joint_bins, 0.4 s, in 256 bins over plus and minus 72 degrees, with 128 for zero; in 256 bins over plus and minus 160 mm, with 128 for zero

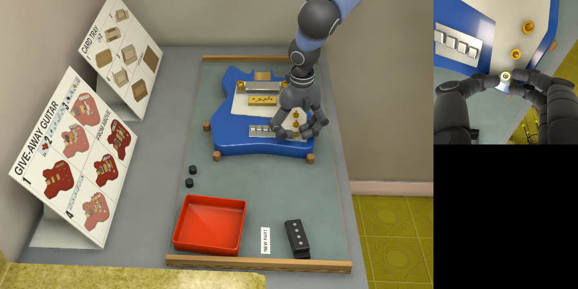R joints 123 39 -123 120 -69 16 -47, 660 -210 61, -1 0 -100, -83 -55 1, 17, tips 0 -22 159, 15 19 161, -15 16 159. Torso joints 545. Base. Camera 490 762 911, 29 -68 -67, -93 -35 -5

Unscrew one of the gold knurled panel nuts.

125 129 132 127 125 127 200 29 128 129 128 128 128 127 128 129 129 128 128 128 128
